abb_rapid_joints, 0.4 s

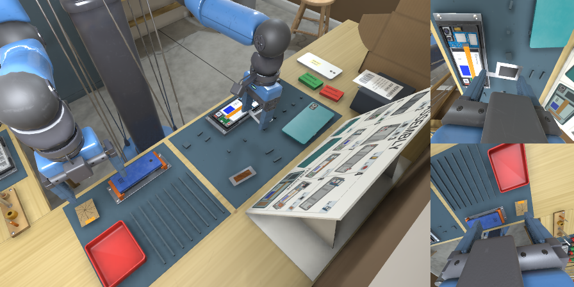R joints -1 3 106 0 -109 1, 448 -206 136, 0 0 -100, 0 -100 0, 94. L joints 3 1 95 6 -96 85, 441 212 63, -1 -10 -100, 100 -4 0, 69. Torso joints 810. Base. Camera 795 -123 581, -52 30 -80, 55 83 -4
T_ROB_R: MoveAbsJ [-1.5,2.9,105.9,0.0,-108.9,1.5], vmax, fine, tool0;
T_ROB_R: g_MoveTo 94.0;
T_ROB_L: MoveAbsJ [2.9,0.9,94.9,5.7,-96.4,85.3], vmax, fine, tool0;
T_ROB_L: g_MoveTo 68.7;
Set_torso [810.0];
Set_base [0.0,0.0,0.0];

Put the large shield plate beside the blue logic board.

T_ROB_R: MoveAbsJ [-1.5,3.0,105.9,0.0,-108.9,1.5], vmax, fine, tool0;
T_ROB_L: MoveAbsJ [15.5,-10.8,105.0,10.8,-95.7,81.4], vmax, fine, tool0;
T_ROB_L: g_MoveTo 66.3;
Set_base [0.0,-0.1,0.0];
